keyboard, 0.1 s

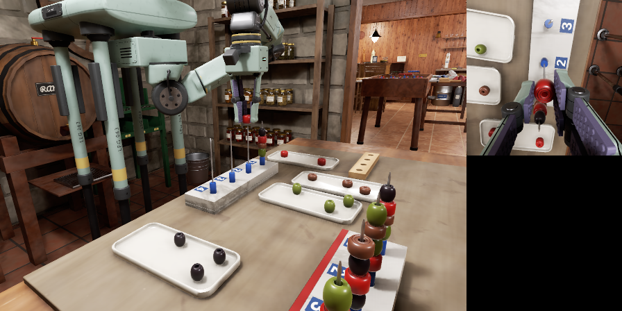R 30 106 676, 0 100 0, -88 0 48, 21. Base. Camera 291, -1 29 96, 100 3 0

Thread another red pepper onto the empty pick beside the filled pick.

> f6 x1
